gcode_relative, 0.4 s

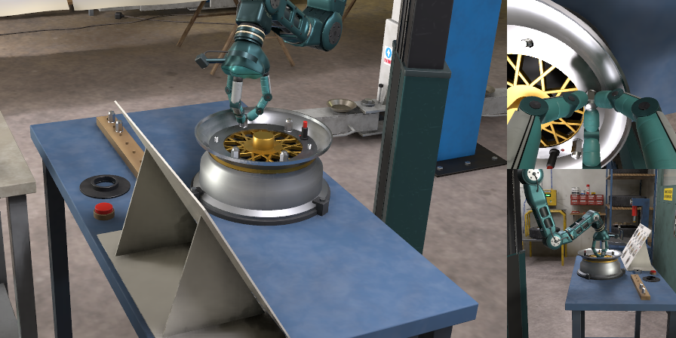R 301 347 135, 0 0 -100, -34 -94 0, 11, tips 0 -14 151, 11 6 151, -12 7 151. Base. Camera 264 2001 813, 1 -90 -44, -100 -3 4

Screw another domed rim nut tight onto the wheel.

G91 G1 X0.2 Y-0.2 Z1.9 A-0.6 B0.2 C43.7 S14.4
M100 (thumb) 0.0 -0.8 2.3
M100 (index) 3.9 2.1 1.8
M100 (middle) -1.4 0.8 1.6
